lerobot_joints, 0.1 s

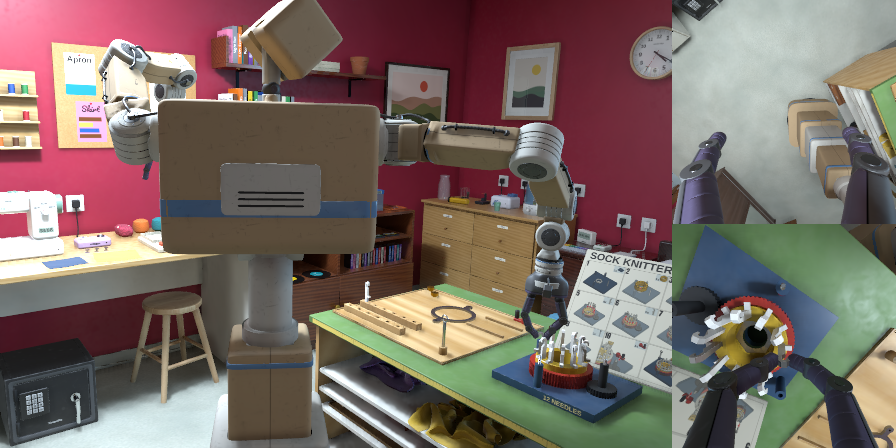R joints 87 130 -124 95 -54 0 -7, -32 -630 898, 1 2 -100, 49 87 2, 7, tips 0 -13 146, 0 11 147. L joints 129 19 -126 72 -83 40 -137, 453 279 1205, 0 0 -100, 0 -100 0, 126, tips 0 75 146, 0 -74 147. Torso joints 617. Base. Camera -1189 4 1380, 97 -12 -19, -12 -99 2
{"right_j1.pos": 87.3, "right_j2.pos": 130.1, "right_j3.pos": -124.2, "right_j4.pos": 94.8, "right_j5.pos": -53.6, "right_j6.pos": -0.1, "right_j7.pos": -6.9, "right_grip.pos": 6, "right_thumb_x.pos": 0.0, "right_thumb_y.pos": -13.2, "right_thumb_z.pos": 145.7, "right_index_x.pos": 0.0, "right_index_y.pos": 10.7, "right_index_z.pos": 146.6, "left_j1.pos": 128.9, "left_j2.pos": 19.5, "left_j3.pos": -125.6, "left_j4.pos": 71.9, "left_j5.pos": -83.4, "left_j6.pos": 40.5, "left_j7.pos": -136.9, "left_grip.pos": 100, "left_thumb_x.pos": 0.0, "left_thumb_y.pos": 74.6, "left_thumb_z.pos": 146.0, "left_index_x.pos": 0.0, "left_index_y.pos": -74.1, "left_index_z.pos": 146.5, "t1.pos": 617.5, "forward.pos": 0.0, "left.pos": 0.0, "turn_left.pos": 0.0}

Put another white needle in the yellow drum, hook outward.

{"right_j1.pos": 87.9, "right_j2.pos": 129.8, "right_j3.pos": -125.1, "right_j4.pos": 94.4, "right_j5.pos": -53.1, "right_j6.pos": -0.2, "right_j7.pos": -7.0, "right_grip.pos": 0, "right_thumb_x.pos": 0.0, "right_thumb_y.pos": 0.0, "right_thumb_z.pos": 140.0, "right_index_x.pos": 0.0, "right_index_y.pos": -7.9, "right_index_z.pos": 138.1, "left_j1.pos": 128.9, "left_j2.pos": 19.5, "left_j3.pos": -125.7, "left_j4.pos": 71.9, "left_j5.pos": -83.4, "left_j6.pos": 40.5, "left_j7.pos": -136.9, "left_grip.pos": 100, "left_thumb_x.pos": 0.0, "left_thumb_y.pos": 74.6, "left_thumb_z.pos": 146.0, "left_index_x.pos": 0.0, "left_index_y.pos": -74.1, "left_index_z.pos": 146.5, "t1.pos": 617.5, "forward.pos": 0.0, "left.pos": 0.0, "turn_left.pos": 0.0}
